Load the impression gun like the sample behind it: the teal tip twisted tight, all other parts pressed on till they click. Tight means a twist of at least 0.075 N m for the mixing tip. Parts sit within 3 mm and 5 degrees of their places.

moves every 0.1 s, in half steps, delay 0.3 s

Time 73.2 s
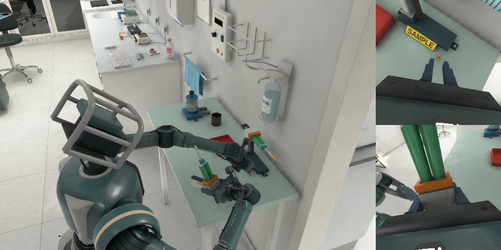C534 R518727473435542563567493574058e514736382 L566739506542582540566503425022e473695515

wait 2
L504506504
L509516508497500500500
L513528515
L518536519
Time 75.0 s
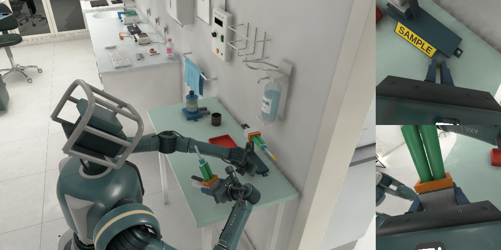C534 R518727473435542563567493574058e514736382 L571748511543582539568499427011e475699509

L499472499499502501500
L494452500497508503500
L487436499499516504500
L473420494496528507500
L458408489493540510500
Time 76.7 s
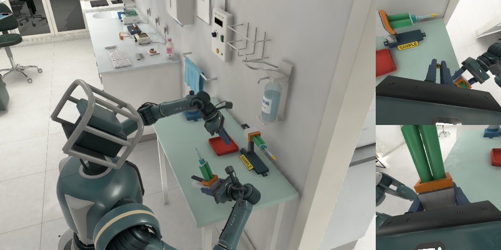C534 R518727473435542563567493574058e514736382 L539692498553582480475492404010e451683541

L420446457493548466500
L421460456494546465500
L429480457494542465500
L441500457496534469500
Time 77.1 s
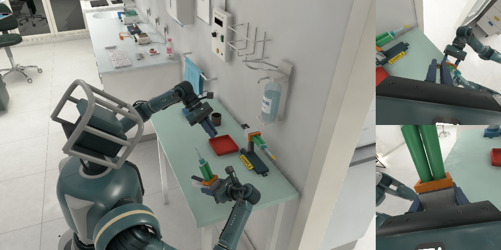C534 R518727473435542563567493574058e514736382 L523678490555571456439498421010e442685547

L463514463496522478500
L483518474498512487500
L495512487498506496500
hold
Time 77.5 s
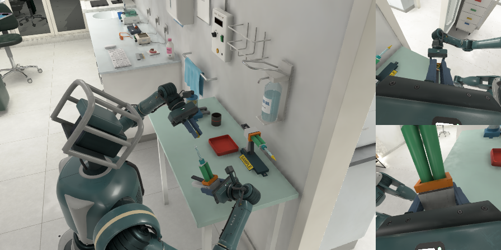C534 R518727473435542563567493574058e514736382 L507673481555555437420513442010e432692550

L500500500
hold
hold
L497508500
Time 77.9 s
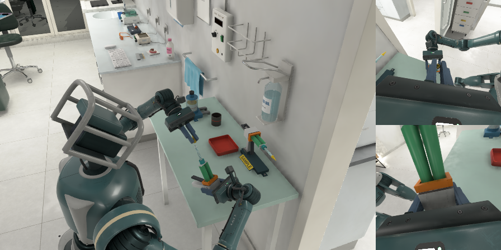C534 R518727473435542563567493574058e514736382 L505675478554551433417517446010e430696550

L494516500500500497500
L497520497
L501518496
L504512496
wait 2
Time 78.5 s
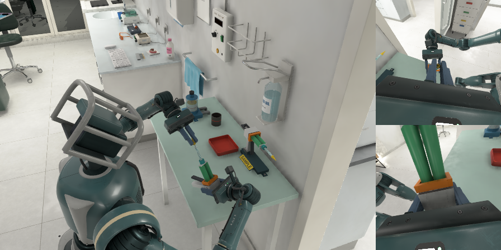C534 R518727473435542563567493574058e514736382 L504678478555551433418518446010e428698551

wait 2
R499494501 L501508499
R497490503 L504512498
R494488503 L506516497
R494484503 L505518494
L505518494
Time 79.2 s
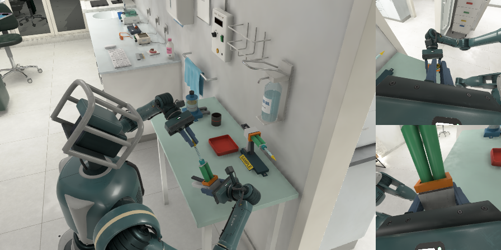C534 R518728473435542563567493574058e514736382 L505679477555550433418518446010e428699550

hold
hold
R492482506 L505522494
R490478508 L507526493
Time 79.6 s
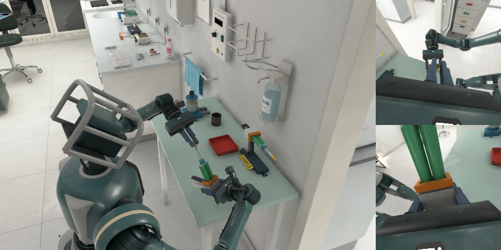C534 R518727473435542563567494574058e514736382 L505679477555549433418519446010e428699550

R490474508 L508528491
R490474508 L507528490503500506500
L507530490
L507528490
R495484506 L504520493
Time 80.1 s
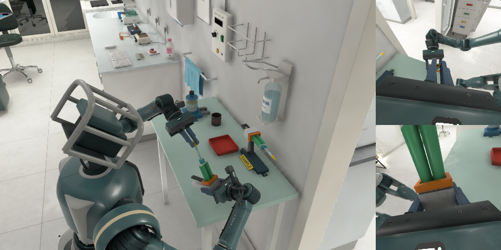C534 R517727473435542563568494573058e515736382 L506680477556549433418519446010e428700550

R497492503 L500512494
R499498501 L497502497
R501502499 L494494500
L496492502
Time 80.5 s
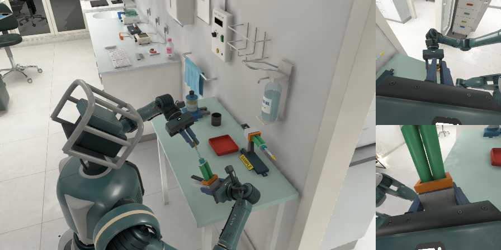C534 R517727473435542563568494573058e515736382 L506680477555549433418518446010e428699550

hold
hold
L499496501499500499522
hold
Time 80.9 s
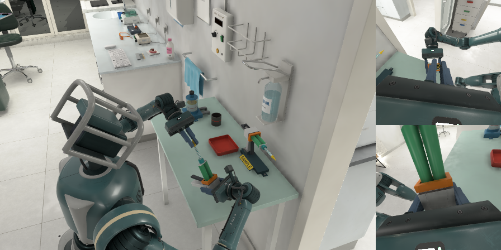C534 R517726474435542563567493574058e515736382 L505680477554551434418518446010e428698550

hold
L499498501
hold
hold
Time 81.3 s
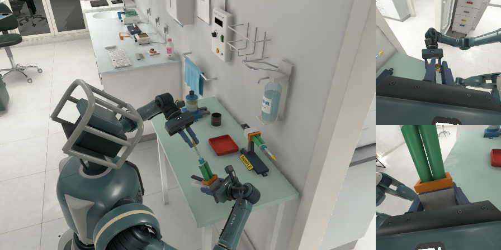C534 R517727473435542563567493574058e515736382 L505679477554551433418518446020e428699550

R500500500
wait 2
L493490507
L481476518
L465454536
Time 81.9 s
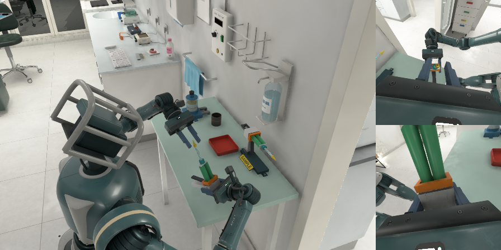C534 R518727473435542563567493574058e515736382 L505679477554551433418518446032e428698550

R500500500 L453438549
R503506506499500501500 L446428556
R506514511497500503500 L447430555
R511520518496500504500 L461446543
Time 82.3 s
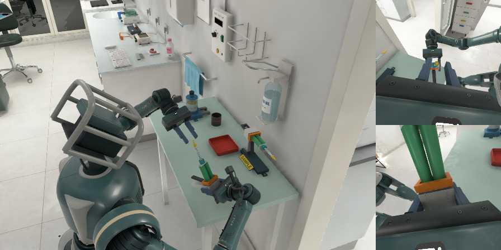C534 R518727473435542563567493574058e515736382 L501674481555551433418518446032e425696552

R515524522495502506500 L476466527
R515524519493502505500 L488486510
R508526512 L497496503
R503522506
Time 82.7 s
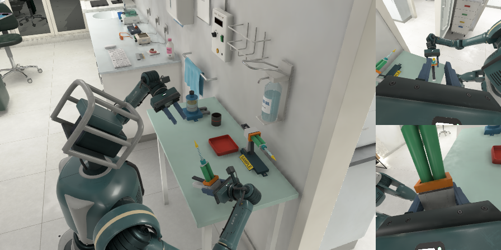C534 R519730475434542562567496574058e515736384 L491660493555551434418518446032e418690554

R501516501
hold
R500504500
L500500500
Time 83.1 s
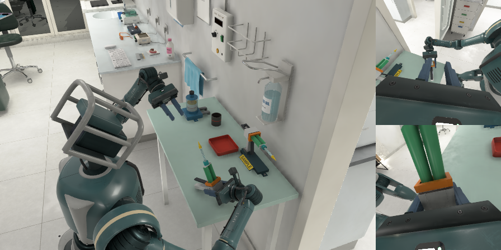C534 R521736478434542562568500573058e515735386 L489658494555551433418518446032e418689554

hold
hold
R500504500501500501528
hold
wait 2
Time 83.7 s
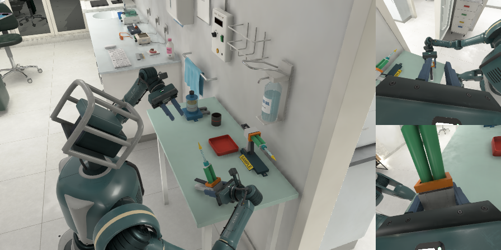C534 R521736479434542562568500573058e515735386 L489658494555551433418518446032e418689554

hold
hold
hold
hold
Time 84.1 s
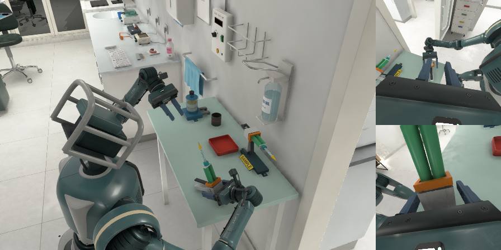C534 R521737479433542562568500573086e514736386 L489658494555551433418518446032e418689554

R508494491e501500501
R520488481e506496497
R538476464
R553466451
R561462445499500499500
R558464448
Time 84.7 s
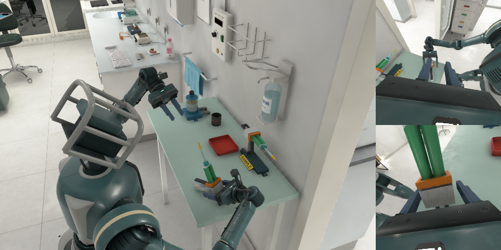C534 R523735477433542562568500573086e515735386 L489658494555551433418518446032e418689554

R544472461
R527484476
R512492490
R504498496
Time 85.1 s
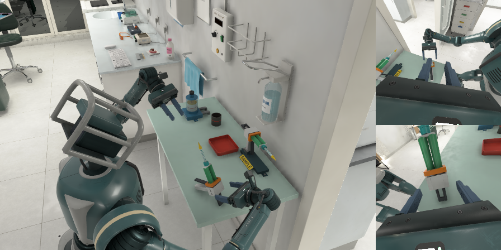C534 R535728466434542562568499573086e521729381 L489658494555551433418518446032e418689554

hold
R500500500
hold
hold
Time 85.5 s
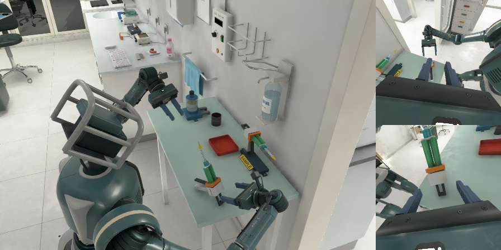C534 R538725462433542562568500574086e522727380 L489658494555551433418518446032e418689554

hold
hold
hold
hold
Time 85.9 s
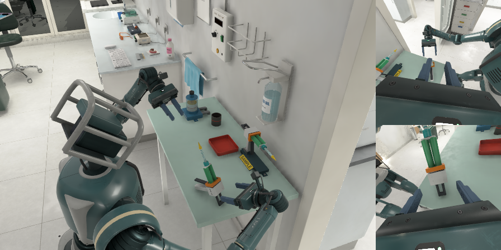C534 R538725462433542562568500574086e522727380 L489658494555551433418518446032e418689554

hold
hold
hold
hold
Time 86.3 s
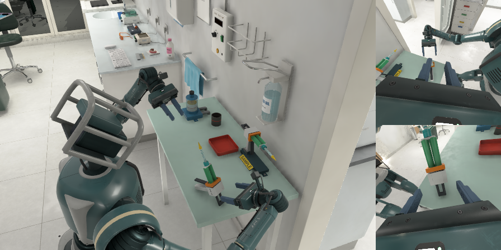C534 R538725462433542562568499574086e522727380 L489658494555551433418518446032e418689554

done
